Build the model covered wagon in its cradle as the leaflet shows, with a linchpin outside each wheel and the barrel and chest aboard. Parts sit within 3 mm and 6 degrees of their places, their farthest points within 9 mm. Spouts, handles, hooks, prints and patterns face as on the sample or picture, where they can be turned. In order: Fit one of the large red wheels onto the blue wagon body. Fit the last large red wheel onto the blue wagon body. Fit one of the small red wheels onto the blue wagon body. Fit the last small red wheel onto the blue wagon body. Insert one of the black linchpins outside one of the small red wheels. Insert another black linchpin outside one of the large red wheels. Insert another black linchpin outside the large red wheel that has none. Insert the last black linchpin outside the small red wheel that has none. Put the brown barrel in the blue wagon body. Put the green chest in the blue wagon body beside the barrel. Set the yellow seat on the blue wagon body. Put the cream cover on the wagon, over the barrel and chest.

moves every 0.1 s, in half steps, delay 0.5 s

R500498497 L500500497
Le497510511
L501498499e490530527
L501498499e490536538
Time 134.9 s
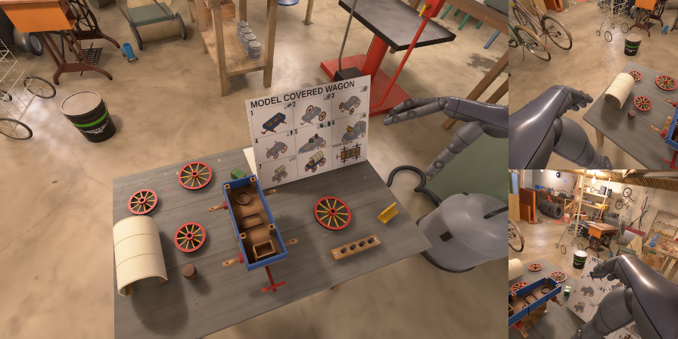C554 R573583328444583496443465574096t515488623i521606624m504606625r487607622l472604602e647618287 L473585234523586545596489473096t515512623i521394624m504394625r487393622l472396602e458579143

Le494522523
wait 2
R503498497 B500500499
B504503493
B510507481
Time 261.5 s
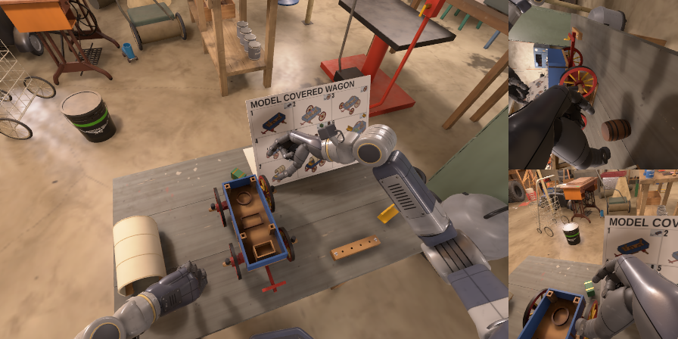C554 R516626348436574479470501595041t515508624i515585625m506544574r490540566l478539560e608631291 L461665289487577563402500479035t515487624i515419626m506456574r490459566l478461560e491662215

Lt500496500i500505500
Lt500496500i500506500
Lt500496500i500506500
Lt500496500i500506500
Lt500501500i500502499
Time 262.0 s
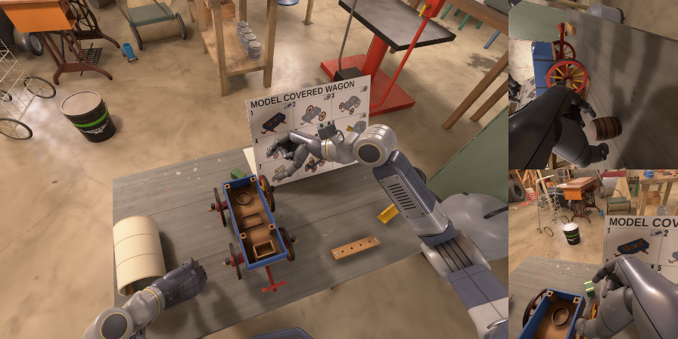C554 R516626348436574479470501595041t515508624i515585625m506544574r490540566l478539560e608631291 L460670292487577563402500479026t515482624i515427626m506456574r490459566l478461560e492662215

Lt500494499i500507498m500501499r500500499l501500499
Lt501487497i502513496m500500497r500500497l501500497
Lt501482496i502516495
Lm500500497r500500497l501500497
Lt501482496i502516495m500500497r500500497
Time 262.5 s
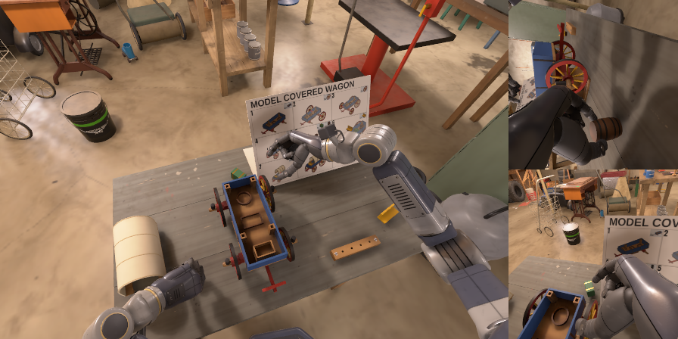C554 R516626348436574479470501595041t515508624i515585625m506544574r490540566l478539560e608631291 L460670292486577563402500479019t515478624i515433626m506456574r490459566l478461560e492662215

Lm500500497l500500498
Lm500500497r500500497l500500498
L501496499
L500474500t502483496m500500497r500499497l500499498
L503450503500502500500
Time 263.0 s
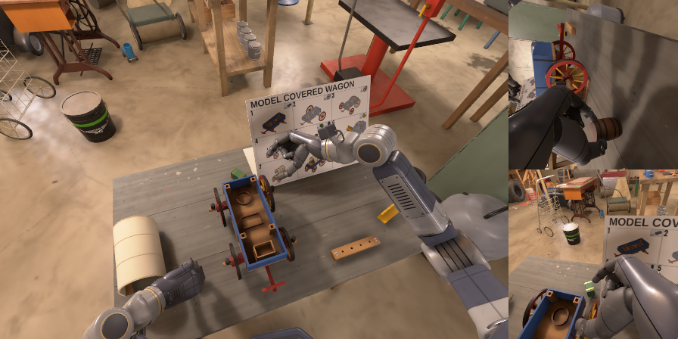C554 R516626348436574479470501595041t515508624i515585625m506544574r490540566l478539560e608631291 L460670292486577563402500479017t515477624i515435625m507456570r490460562l479461556e492662215

L508430511500504500500m500500497l500499498
L517416523500504500500r499499498
L527414533501504499500
L534420542501504499500m500499499l500499499
L542428551501506499500
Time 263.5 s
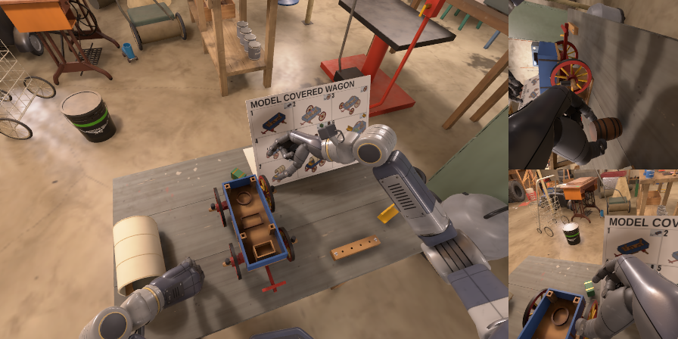C554 R516626348436574479470501595041t515508624i515585625m506544574r490540566l478539560e608631291 L460665292487577563402500480017t515477624i515435625m507456565r490459558l479460553e486662214

L547434558501506499500
L549440561501504499500
L552446564501504499500
L554456568503504500500
L557466571503504500500
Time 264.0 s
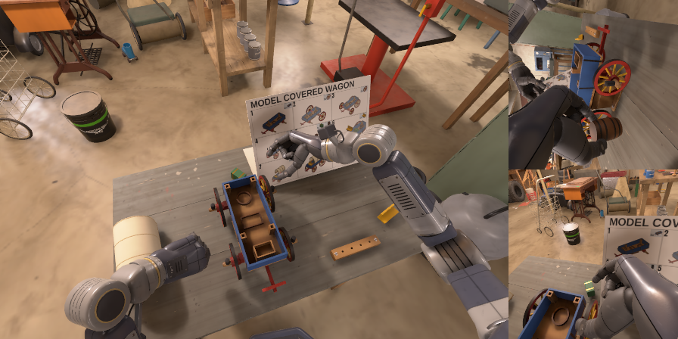C554 R516626348436574479470501595041t515508624i515585625m506544574r490540566l478539560e608631291 L468643303490577563401500485017t515477624i515435625m507455563r490458556l478459551e455657220

L558482572501506499500
L557500574
L549528564501504501500
L537552548501504501500
L521558527503504500500
